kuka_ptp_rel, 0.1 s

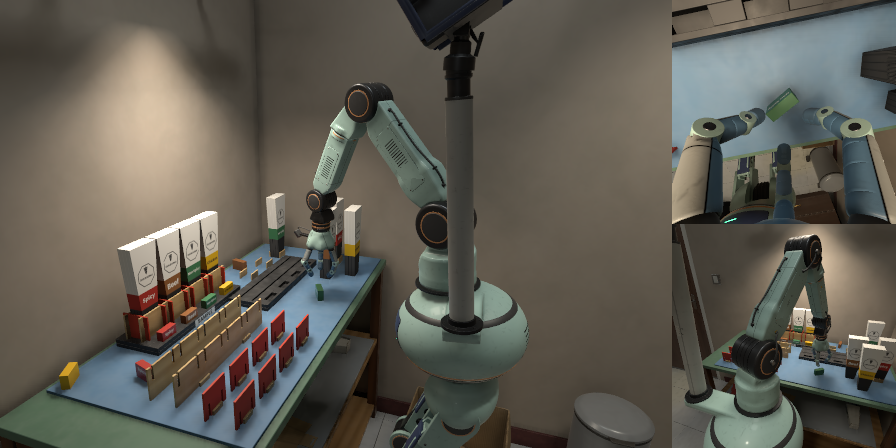R joints 22 30 120 -2 21 111, 391 -176 108, 4 -7 -100, -65 -76 3, 50, tips 0 -33 146, 28 16 147, -29 16 146. Torso joints 303. Base. Camera -99 1122 693, 31 -91 -29, -95 -32 1

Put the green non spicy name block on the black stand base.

PTP_REL {A1 0.57, A2 1.74, A3 -1.07, A4 2.23, A5 0.75, A6 3.11}
GRIP(49.8)
